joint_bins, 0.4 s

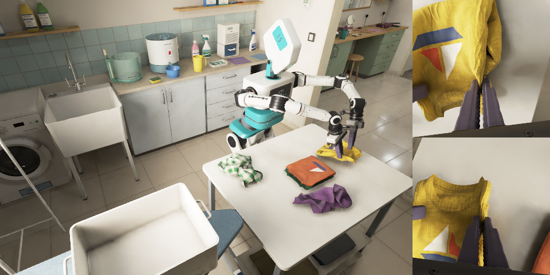R joints 109 8 -119 69 -67 52 50, 608 21 60, 28 26 -93, 12 -97 -23, 7. L joints 97 36 -98 83 -85 67 48, 598 149 58, 25 -23 -94, 0 97 -24, 6. Torso joints 260. Base. Camera 1045 -1205 952, -68 46 -57, 58 82 -3

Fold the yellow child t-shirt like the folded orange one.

141 133 133 137 132 137 132 8 143 131 126 136 137 136 132 0 128 128 128 128
